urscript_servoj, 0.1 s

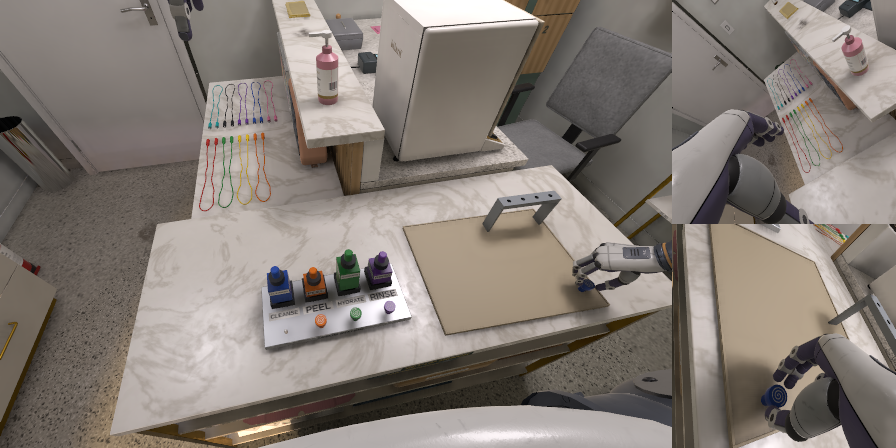R joints 22 77 -59 38 152 -71 -117, 334 -688 46, 0 0 -100, 64 76 0, 27, tips 15 26 125, 24 68 126, 6 68 125, -10 40 66, -22 39 59. L joints 106 20 -65 78 66 -102 51, 620 81 560, 0 0 -100, -100 0 0, 96, tips 15 12 123, 21 -106 124, 4 -106 125, -13 -107 122, -28 -104 102. Torso joints 801. Base. Camera 125 -16 688, 62 -13 -77, -20 -98 0
servoj([0.3835, 1.3505, -1.0347, 0.6651, 2.6541, -1.2312, -2.0433]) # right
rq_move(182) # right
set_thumb([0.015, 0.026, 0.125]) # right
set_index([0.024, 0.068, 0.126]) # right
set_middle([0.006, 0.068, 0.125]) # right
set_ring([-0.010, 0.040, 0.066]) # right
set_little([-0.022, 0.039, 0.059]) # right
servoj([1.8473, 0.3573, -1.1277, 1.3622, 1.1605, -1.7820, 0.8836]) # left
rq_move(0) # left
set_thumb([0.015, 0.012, 0.123]) # left
set_index([0.021, -0.106, 0.124]) # left
set_middle([0.004, -0.106, 0.125]) # left
set_ring([-0.013, -0.107, 0.122]) # left
set_little([-0.028, -0.104, 0.102]) # left
set_torso([0.801])
set_base([0.000, 0.000, 0.0000])

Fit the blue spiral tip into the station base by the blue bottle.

servoj([0.3918, 1.3306, -1.0326, 0.6363, 2.6423, -1.2392, -2.0502]) # right
rq_move(206) # right
set_thumb([0.015, 0.031, 0.125]) # right
set_index([0.024, 0.063, 0.126]) # right
set_middle([0.006, 0.064, 0.125]) # right
set_little([-0.021, 0.039, 0.059]) # right
set_base([0.000, 0.000, 0.0001])
